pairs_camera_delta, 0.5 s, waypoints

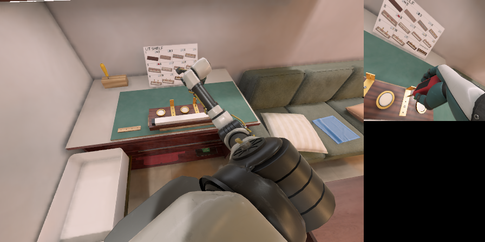R 83 -193 789, 1 61 79, 11 -79 60, 34, tips 21 24 124, 22 73 125, 4 73 126, -13 71 121, -28 87 110. Base. Head -38 52. Camera 711, 0 -61 -79

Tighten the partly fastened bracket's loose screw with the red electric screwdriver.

position x=-2 y=+1 z=-7 rotation rx=-0.2 ry=-9.1 rz=-11.5 grip=-19 thumb thumb_x=+6 thumb_y=+41 thumb_z=-19 index index_x=-2 index_y=-27 index_z=-9 middle middle_x=+0 middle_y=-14 middle_z=-4 ring ring_x=+0 ring_y=-7 ring_z=-1 little little_x=+0 little_y=+0 little_z=+0 | base forward=+0 left=+0 turn_left=+0.0 | head pan=+0.1 tilt=+0.0
